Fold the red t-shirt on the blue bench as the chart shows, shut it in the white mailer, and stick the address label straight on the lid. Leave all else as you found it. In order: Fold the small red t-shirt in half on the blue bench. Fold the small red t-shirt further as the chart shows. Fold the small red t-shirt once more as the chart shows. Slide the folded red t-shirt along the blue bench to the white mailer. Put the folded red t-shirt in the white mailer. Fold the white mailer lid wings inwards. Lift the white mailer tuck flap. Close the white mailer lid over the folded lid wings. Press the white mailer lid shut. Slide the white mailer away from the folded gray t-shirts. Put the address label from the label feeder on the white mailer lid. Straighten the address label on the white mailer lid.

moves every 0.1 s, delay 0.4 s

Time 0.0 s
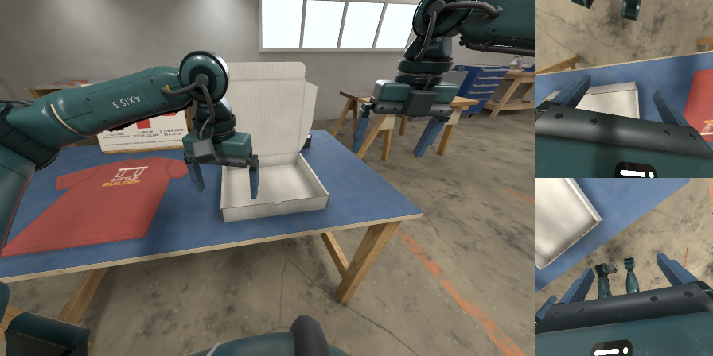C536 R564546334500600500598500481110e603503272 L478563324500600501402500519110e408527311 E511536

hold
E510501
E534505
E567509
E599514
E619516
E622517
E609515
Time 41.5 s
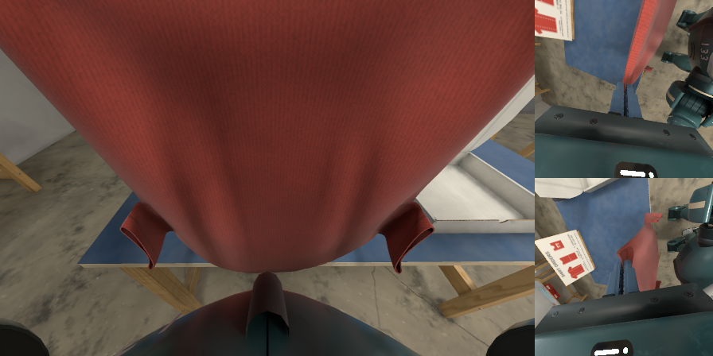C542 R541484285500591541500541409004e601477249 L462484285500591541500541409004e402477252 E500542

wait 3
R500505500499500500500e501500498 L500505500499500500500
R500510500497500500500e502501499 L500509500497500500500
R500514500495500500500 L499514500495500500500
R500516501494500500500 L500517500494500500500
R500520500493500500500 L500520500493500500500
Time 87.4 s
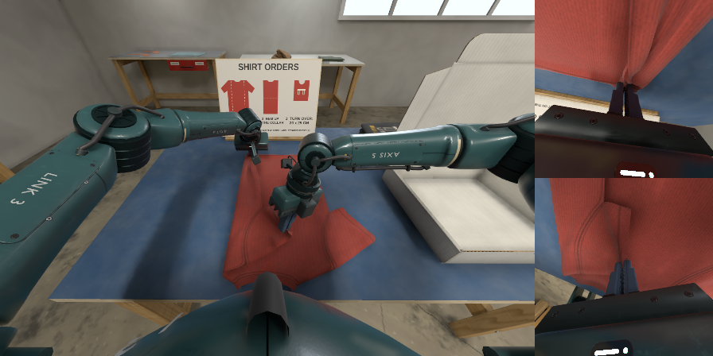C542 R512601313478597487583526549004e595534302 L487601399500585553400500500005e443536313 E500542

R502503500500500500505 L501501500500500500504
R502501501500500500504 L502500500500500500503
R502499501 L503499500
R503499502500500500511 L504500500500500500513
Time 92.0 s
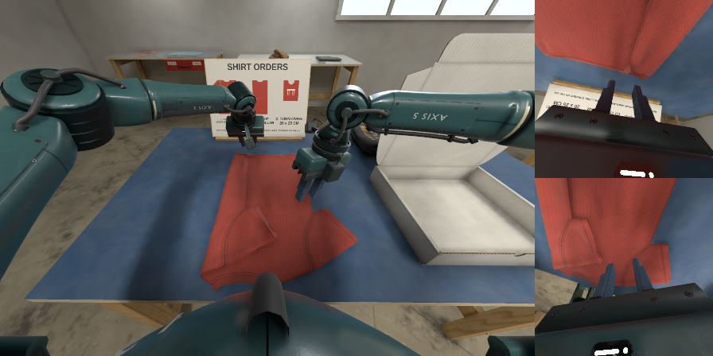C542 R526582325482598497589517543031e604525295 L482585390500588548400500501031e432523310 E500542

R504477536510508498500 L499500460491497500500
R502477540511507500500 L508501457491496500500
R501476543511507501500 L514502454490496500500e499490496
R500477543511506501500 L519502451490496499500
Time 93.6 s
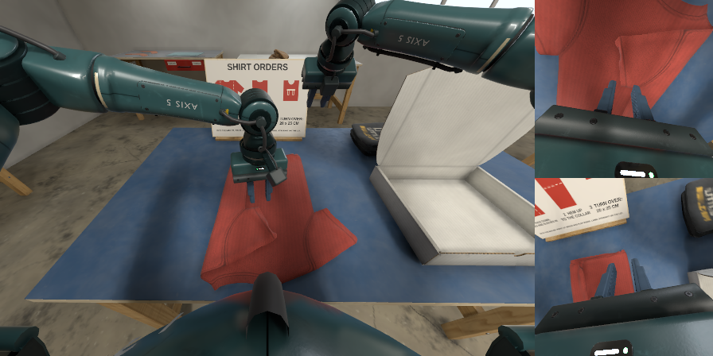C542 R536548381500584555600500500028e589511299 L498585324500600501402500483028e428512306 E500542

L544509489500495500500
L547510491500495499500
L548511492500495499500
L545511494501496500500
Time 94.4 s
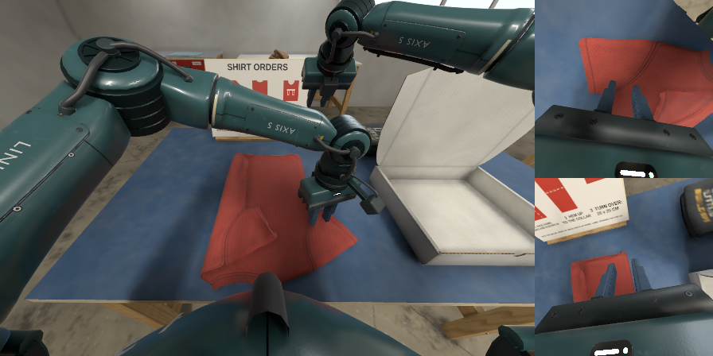C542 R536548381501583556600500499028e590511299 L534592314500600499405500468028e462518307 E500542

hold
hold
hold
hold
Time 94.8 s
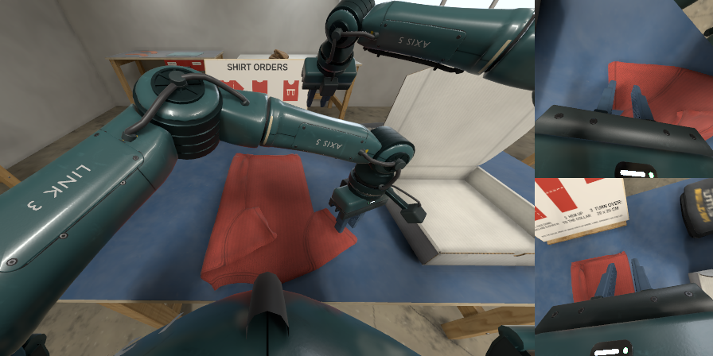C542 R536548381501583556600500499028e590511299 L549595312500600499407499464028e477523303 E500542

hold
L500502502500498500500
L501505503500497500500
L501508503500497500500
L501509504501496500500
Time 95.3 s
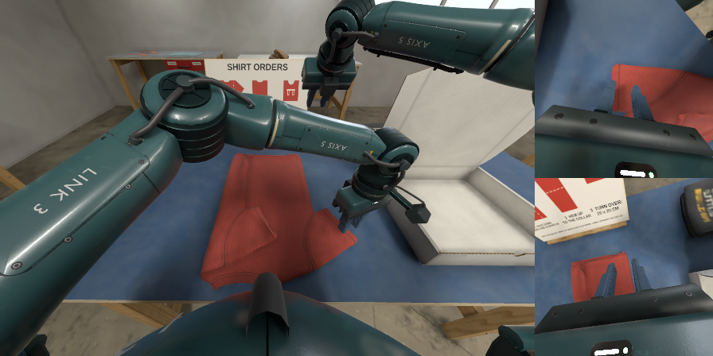C542 R536548381500583556600500499028e590511299 L550596312500600500407500464028e478524303 E500542

L501510503501495500500
L501511502500496500500
L500512501
L500511500500499500500
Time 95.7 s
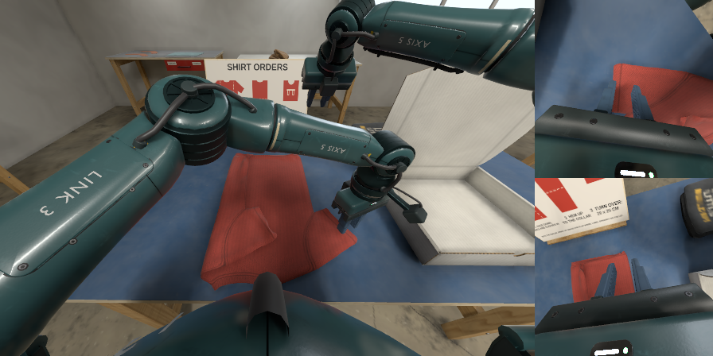C542 R536548381500583556600500499028e590511299 L550598314500600500408500460028e478525303 E500542

L500508500
L500506500
hold
hold
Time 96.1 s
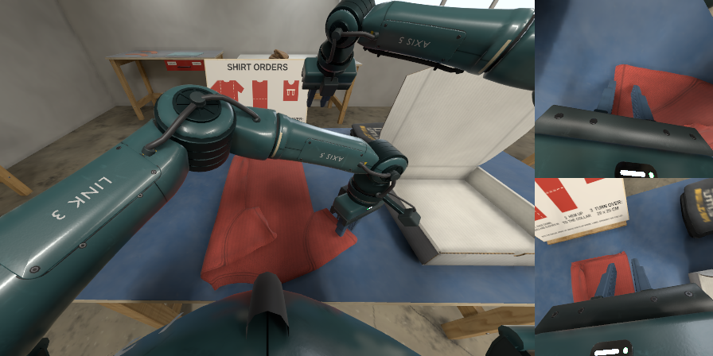C542 R536548381500583556600500499028e590511299 L550603314500600500410500456028e479527303 E500542

hold
L500500500
L500501500
L500503500
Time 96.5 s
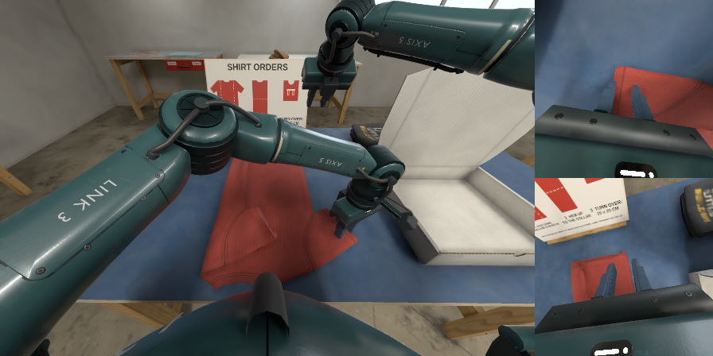C542 R536548381500583556600500499028e590511299 L550605314500600500411500455028e480529303 E500542

L500503500
L500502500
L500503500
hold
L500502500
L500502500500500500494
L499502499
L498502499500500500491
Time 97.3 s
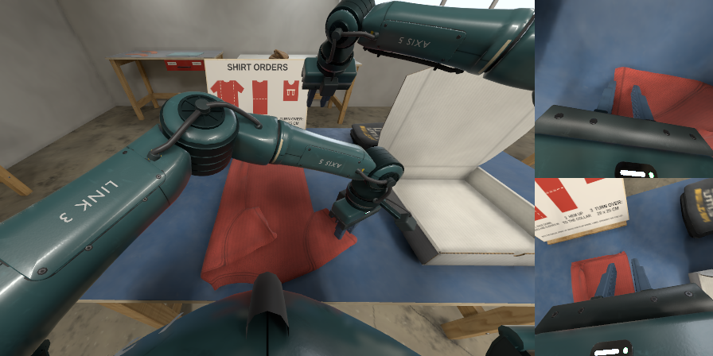C542 R536548381501583556600500499028e590511299 L550606315500600501411500455028e480529303 E500542

L497502499
L497502499500500501493
L497502498
L498503498499500500495
L497502498
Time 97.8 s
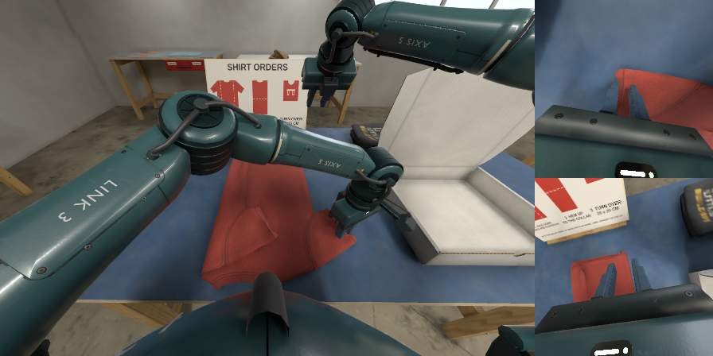C542 R536548381500583556600500499028e590512299 L550606314500600501411501455018e479529303 E500542

L497502498500500500497
hold
L499503499
hold
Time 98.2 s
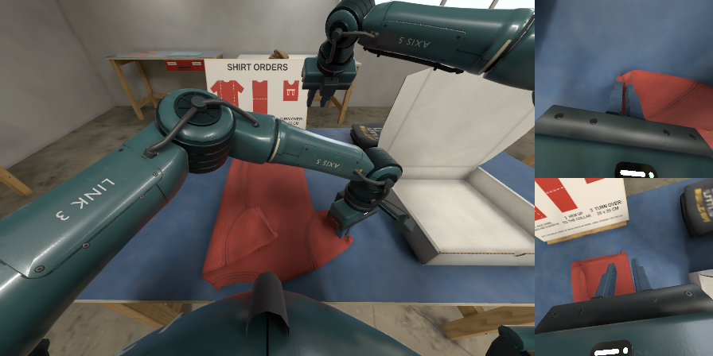C542 R536548381500583556600500499028e590512299 L549606314500600500411500455005e479529303 E500542

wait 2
R500501501 L497497499500501499500
R500502502 L494492498500503498500
R499504504501500499500 L491488499501505497500
R498506505 L489486499502505495500
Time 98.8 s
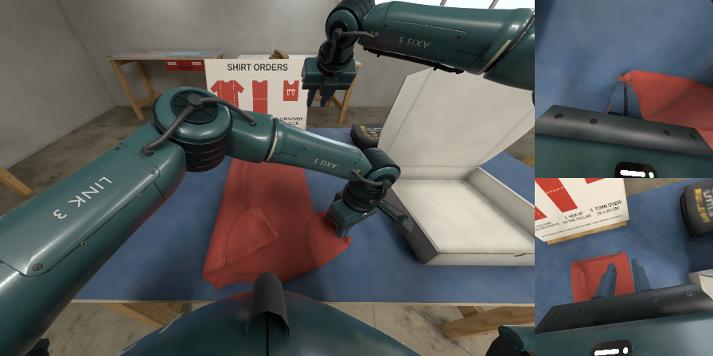C542 R536548381500583556600500499028e590511299 L548606314500600501411500455004e478528304 E500542

R497510506500500500500 L487486500502506493500
R497514507 L484487500502506492500
R497518509 L483490500503506492500
R497520509 L483492499503506492500
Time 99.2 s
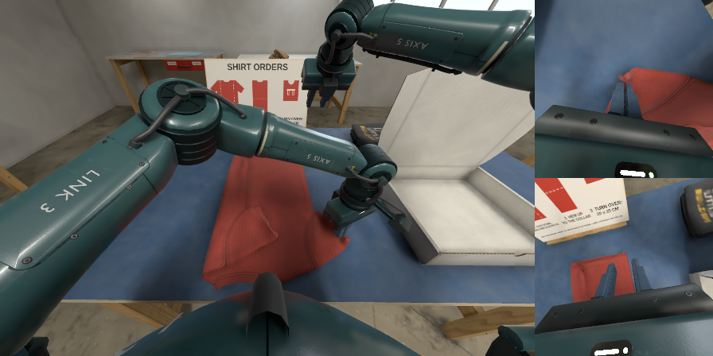C542 R536549382501583556600500499028e589512299 L546603313503600501409503459004e474525305 E500542

R497522508 L484494499502507493500
R497522508 L486495500502506493500
R496523509 L487497500502505494500
R496524509 L487498500501504494500
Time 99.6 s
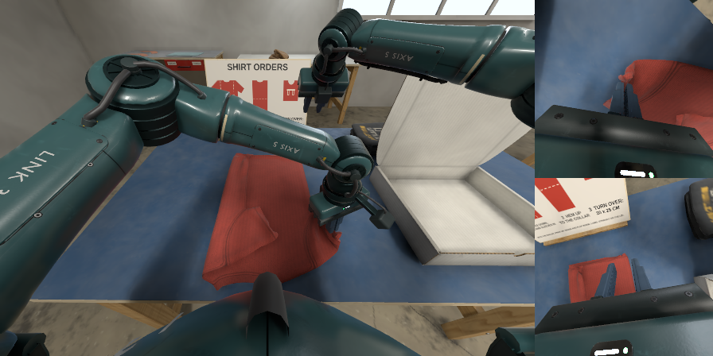C542 R535554385501583556600500499028e587515301 L540597313515599505407515467004e461520308 E500542

R497526508 L488498500501504495500
R497527508 L490498500501504495500
R497528508e492510505 L492499500501504495500
R497527508 L494499500501504495500
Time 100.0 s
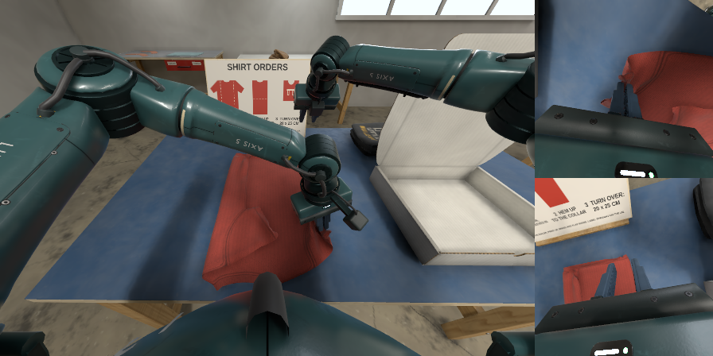C542 R534564389501583556600500499028e585519304 L533595312525597506406526476004e449519309 E500542

R497527507 L496500500
R498527507 L498500500500501498500
R498527506
R498526506 L499500500
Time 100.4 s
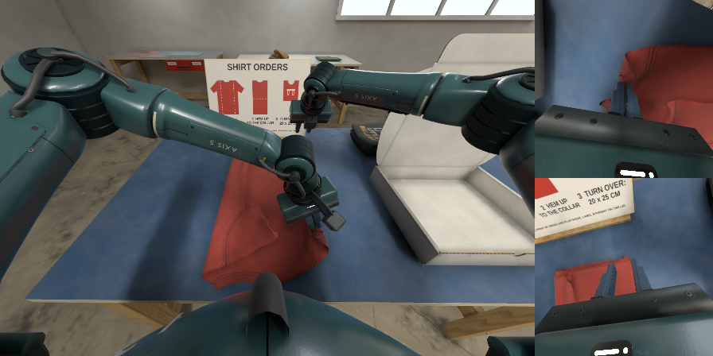C542 R532575393501583556600500499028e582524306 L529594312533594506408534482004e440519310 E500542

R499524505
R499522504
R499518503
R500513503
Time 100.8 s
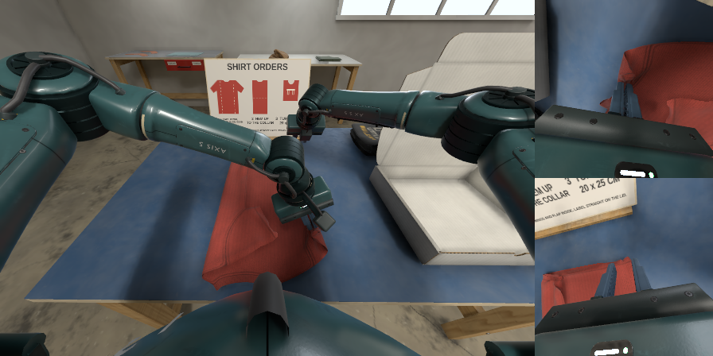C542 R531587395501583556600500499028e579530308 L528594312537593506408537485004e437520310 E500542

R500507502
R500502500
hold
hold
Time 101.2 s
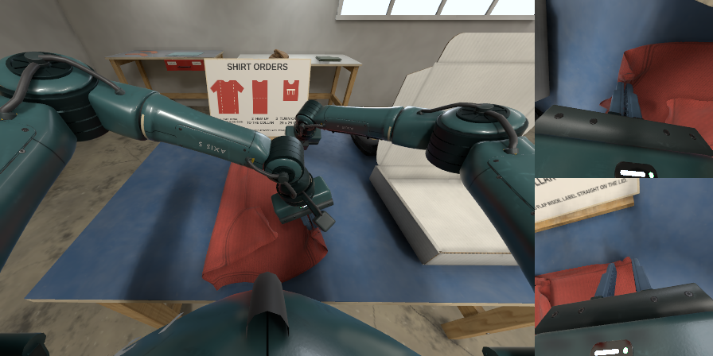C542 R531596397501583556600500499028e577535309 L527594312537593506408537485004e437520310 E500542

R500505500
R500511499
R499515498
R499513498
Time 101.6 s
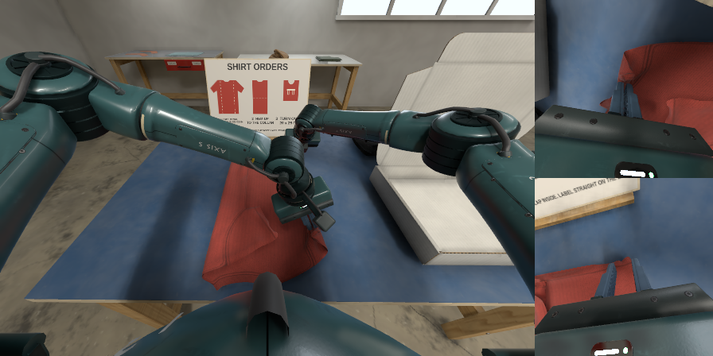C542 R531598398501583556600500499028e576536310 L527594312537593506408537485004e437520310 E500542

R499508499
hold
hold
hold
